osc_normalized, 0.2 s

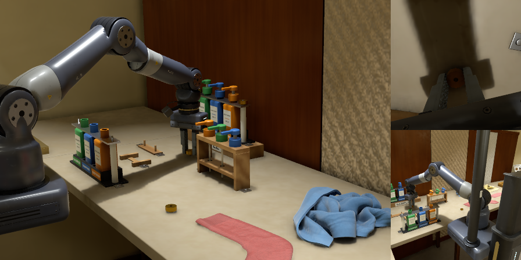R 657 234 24, 0 0 -100, -46 89 0, 26. Base. Camera -243 -1394 549, 48 85 -24, 87 -50 -3

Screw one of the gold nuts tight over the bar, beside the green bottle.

[-0.067, 0.038, 0.139, -0.001, 0.001, 0.069, 0.97, 0.000, 0.000, 0.000]
